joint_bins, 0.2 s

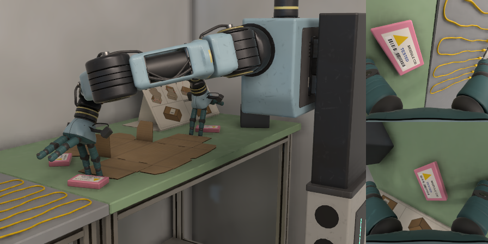R joints 69 55 -81 96 55 -100 -51, 490 -373 40, 1 -47 -88, -2 88 -47, 112, tips 19 -94 113, 19 94 114, -19 94 113, -19 -94 113. L joints 75 56 -90 100 60 -100 -42, 469 356 39, -1 47 -88, -3 88 47, 112, tips 19 94 113, 19 -96 111, -19 -94 113, -19 95 113. Torso joints 734. Base. Camera -431 1225 417, 53 -82 -20, -84 -54 0

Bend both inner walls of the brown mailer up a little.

129 126 128 128 128 126 128 255 128 128 128 128 128 128 128 129 127 128 128 128 128 128 129 129 129 126 129 255 128 128 128 128 129 129 128 128 128 128 128 128 128 128 128 128
